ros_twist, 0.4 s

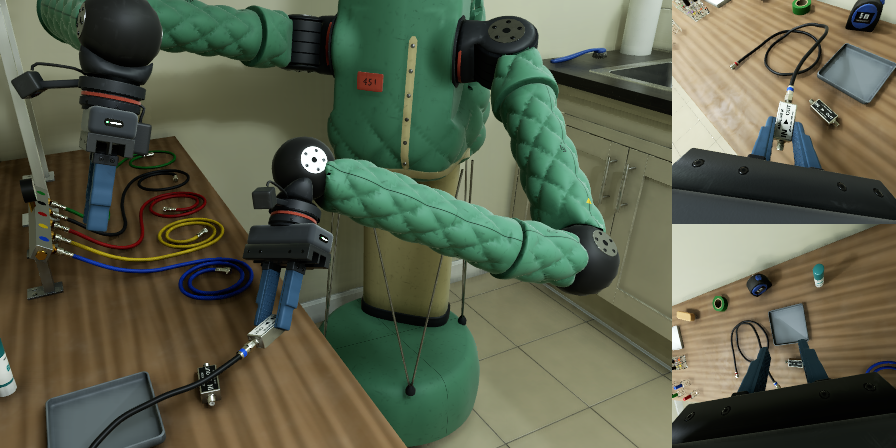R 987 -123 246, 40 -5 -91, -66 -71 -25, 40. L 910 52 92, 70 6 -71, -21 -94 -28, 24. Camera 1457 336 534, -84 -30 -45, -33 94 -1

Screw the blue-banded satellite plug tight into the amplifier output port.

right_twist: {linear: {x: 0.001, y: 0.002, z: 0.000}, angular: {x: 0.00, y: 0.00, z: 0.00}}
right_gripper: {position: 0.040}
left_twist: {linear: {x: -0.025, y: -0.049, z: -0.042}, angular: {x: -0.32, y: 0.00, z: 0.85}}
left_gripper: {position: 0.000}
